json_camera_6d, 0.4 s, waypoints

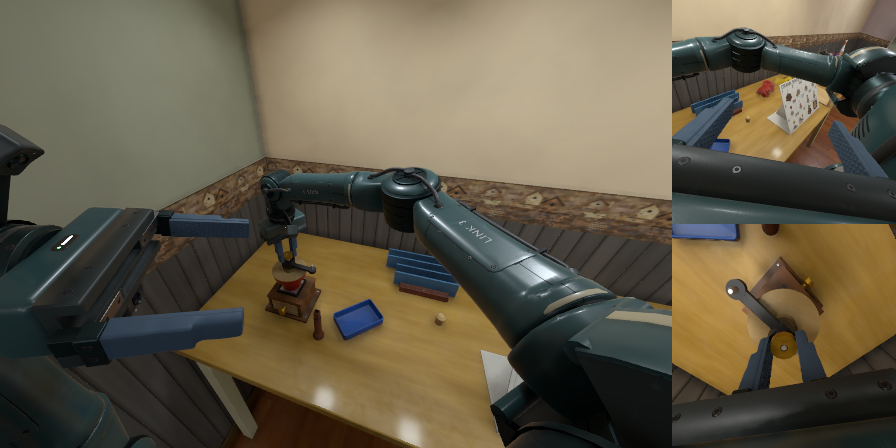R -135 86 632, -1 83 55, -76 35 -54, 28. L -94 37 207, 94 4 34, 27 54 -80, 110. Base. Camera 612, 0 -84 -54
{"right": {"position": [-0.135, 0.086, 0.632], "rotation": [0.646, 0.425, -0.634, -0.763, 0.350, -0.543], "gripper": 0.028}, "left": {"position": [-0.094, 0.037, 0.207], "rotation": [0.215, -0.843, -0.493, 0.272, 0.536, -0.799], "gripper": 0.110}, "base": [0.000, 0.000, 0.000]}

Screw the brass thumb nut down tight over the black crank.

{"right": {"position": [-0.136, 0.086, 0.632], "rotation": [0.302, 0.531, -0.791, -0.953, 0.157, -0.258], "gripper": 0.026}, "left": {"position": [-0.094, 0.037, 0.207], "rotation": [0.215, -0.843, -0.493, 0.272, 0.536, -0.799], "gripper": 0.110}, "base": [0.000, 0.000, 0.000]}
